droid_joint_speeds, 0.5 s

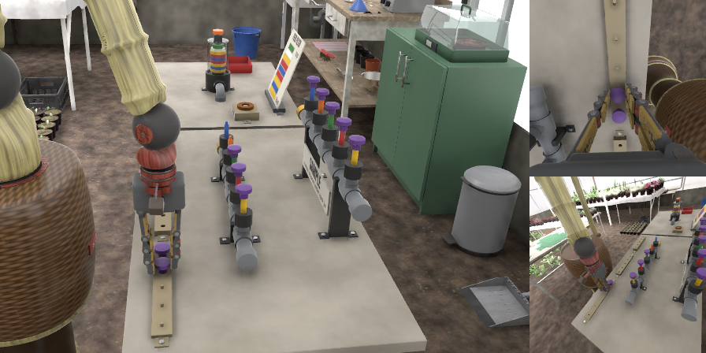R joints 25 1 45 113 0 21 -122, 376 -162 39, -1 0 -100, -99 -11 0, 30. Torso joints 249. Camera 505 -1079 697, 6 89 -46, 100 -5 4

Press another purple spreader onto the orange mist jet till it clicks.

[0.00, -0.05, -0.03, 0.03, 0.00, 0.05, 0.00, 0.84, 0.000]
